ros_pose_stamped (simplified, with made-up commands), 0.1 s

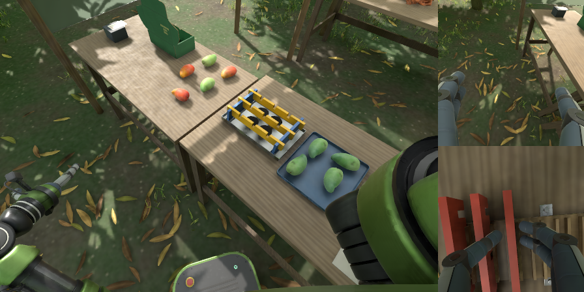R 26 -944 51, -22 -13 -97, -50 87 0, 24, tips 0 -21 145, 12 20 147, -12 20 147. L 470 383 245, 77 28 -57, 34 -94 0, 126, tips 0 75 145, 12 -74 147, -12 -74 147. Base. Head -16 57. Camera 99 -22 808, 53 -15 -84, -27 -96 0
right_pose: {position: {x: 0.0258, y: -0.9442, z: 0.0506}, orientation: {x: 0.254, y: -0.958, z: 0.033, w: 0.126}}
right_gripper: {position: 0.0244}
right_thumb: {thumb_x: 0.0000, thumb_y: -0.0213, thumb_z: 0.1455}
right_index: {index_x: 0.0115, index_y: 0.0202, index_z: 0.1469}
right_middle: {middle_x: -0.0115, middle_y: 0.0201, middle_z: 0.1465}
left_pose: {position: {x: 0.4705, y: 0.3835, z: 0.2447}, orientation: {x: -0.874, y: -0.153, z: -0.454, w: 0.082}}
left_gripper: {position: 0.1261}
left_thumb: {thumb_x: 0.0000, thumb_y: 0.0752, thumb_z: 0.1454}
left_index: {index_x: 0.0115, index_y: -0.0741, index_z: 0.1465}
left_middle: {middle_x: -0.0115, middle_y: -0.0741, middle_z: 0.1465}
base: {forward: 0.0000, left: 0.0000, turn_left: 0.000}
head: {pan: -0.273, tilt: 0.992}

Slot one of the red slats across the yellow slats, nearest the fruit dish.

right_pose: {position: {x: 0.0258, y: -0.9440, z: 0.0467}, orientation: {x: 0.254, y: -0.958, z: 0.033, w: 0.126}}
right_gripper: {position: 0.0245}
right_thumb: {thumb_x: 0.0000, thumb_y: -0.0209, thumb_z: 0.1456}
right_index: {index_x: 0.0115, index_y: 0.0203, index_z: 0.1469}
right_middle: {middle_x: -0.0115, middle_y: 0.0202, middle_z: 0.1465}
left_pose: {position: {x: 0.4703, y: 0.3837, z: 0.2448}, orientation: {x: -0.874, y: -0.153, z: -0.454, w: 0.082}}
